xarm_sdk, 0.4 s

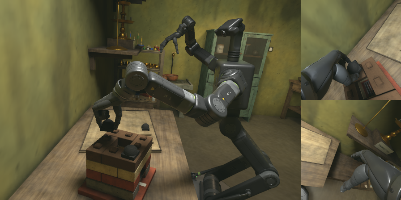R 406 -162 1240, 0 0 -100, 100 0 0, 96, tips 15 -12 123, 21 106 124, 4 106 125, -13 107 122, -28 104 102. L 489 642 1017, 0 0 -100, -100 7 0, 22, tips 23 -21 124, 15 -73 125, 6 -45 63, -10 -43 56, -22 -42 51. Base. Camera 225 1210 1324, 19 -93 -31, -97 -23 8
right.set_servo_cartesian([405.8, -161.9, 1240.5, -180.0, 0.1, 90.0])
right.set_gripper_position(850)
right.move_thumb(15.0, -12.0, 123.1)
right.move_index(21.1, 105.6, 124.2)
right.move_middle(4.0, 106.3, 125.3)
right.move_ring(-12.5, 106.7, 121.6)
right.move_little(-28.1, 104.4, 102.2)
left.set_servo_cartesian([489.2, 642.0, 1017.2, 179.8, -0.1, -94.0])
left.set_gripper_position(199)
left.move_thumb(23.4, -21.4, 124.1)
left.move_index(15.1, -72.8, 125.0)
left.move_middle(6.2, -44.9, 62.7)
left.move_ring(-9.8, -42.7, 55.7)
left.move_little(-21.6, -41.5, 50.9)
base.move(0.0, 0.0, 0.0)

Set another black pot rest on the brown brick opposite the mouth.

right.move_thumb(14.9, -12.0, 123.1)
left.set_servo_cartesian([487.6, 647.0, 1011.3, 180.0, 0.3, -94.5])
left.set_gripper_position(72)
left.move_thumb(18.1, -40.2, 119.1)
left.move_index(16.9, -53.0, 120.2)
left.move_middle(6.2, -44.6, 62.8)
left.move_ring(-10.0, -42.4, 56.2)
left.move_little(-20.9, -40.7, 51.7)
base.move(0.0, -0.1, 0.0)
